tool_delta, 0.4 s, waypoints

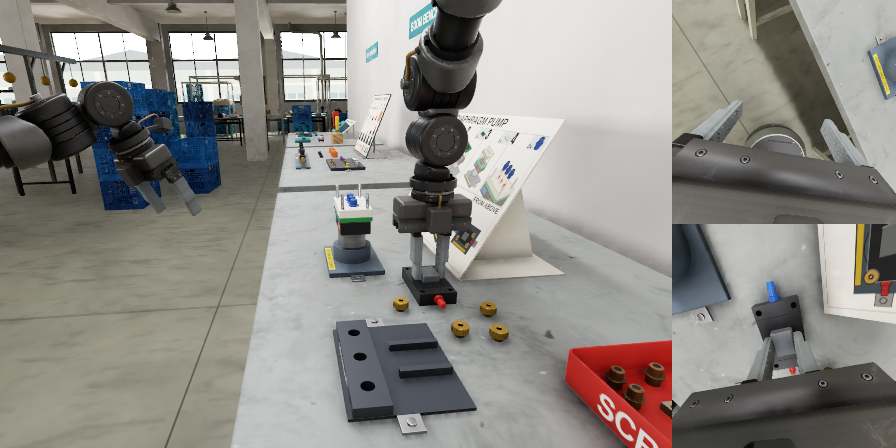R 144 263 591, 0 100 0, 100 0 10, 27. L -310 187 734, 32 91 27, 81 -11 -58, 110. Base. Camera 298, -1 29 96, 100 2 0

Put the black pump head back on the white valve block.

R507499488500500500473 L500499499 B500500500
